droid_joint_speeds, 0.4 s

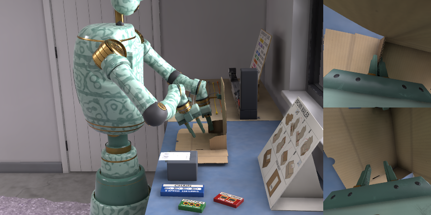R joints 49 31 -80 121 57 -108 24, 392 -83 64, 44 6 -90, 90 4 44, 36. L joints 45 22 -67 100 65 -107 102, 449 78 31, 29 -1 -96, 5 -100 3, 2. Torso joints 382. Base. Camera 482 -1861 702, -13 95 -28, 99 13 -4

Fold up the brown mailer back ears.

[-0.18, -0.03, -0.21, 0.24, -0.68, -0.30, 0.33, 0.67, 0.10, -0.05, 0.10, -0.32, 0.02, 0.28, -0.35, 1.00, 0.000, -0.001, 0.000, 0.000]
